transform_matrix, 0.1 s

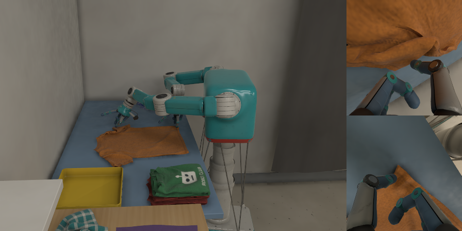R 288 -86 38, 1 -2 -100, -24 97 -2, 40, tips 0 -26 123, -17 0 79, 0 27 123, -98 0 106. L 633 -21 40, 49 17 -85, -31 95 0, 33, tips 0 23 123, -17 0 79, 0 -24 123, -98 0 106. Base. Camera 205 1585 786, 6 -92 -38, -100 -8 4
right matrix: -0.971 -0.239 0.012 0.288 -0.240 0.971 -0.020 -0.086 -0.007 -0.022 -1.000 0.038; gripper: 0.040; thumb: 0.000 -0.026 0.123; index: -0.017 0.000 0.079; middle: 0.000 0.027 0.123; ring: -0.098 0.000 0.106
left matrix: -0.810 -0.315 0.495 0.633 -0.267 0.949 0.168 -0.021 -0.522 0.004 -0.853 0.040; gripper: 0.033; thumb: 0.000 0.023 0.123; index: -0.017 0.000 0.079; middle: 0.000 -0.024 0.123; ring: -0.098 0.000 0.106
base: 0.000 0.000 0.000

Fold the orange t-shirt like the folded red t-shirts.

right matrix: -0.971 -0.241 0.012 0.287 -0.241 0.970 -0.019 -0.085 -0.007 -0.022 -1.000 0.025; index: -0.017 0.000 0.080
left matrix: -0.815 -0.321 0.482 0.633 -0.271 0.947 0.172 -0.022 -0.512 0.009 -0.859 0.027; middle: 0.000 -0.023 0.123
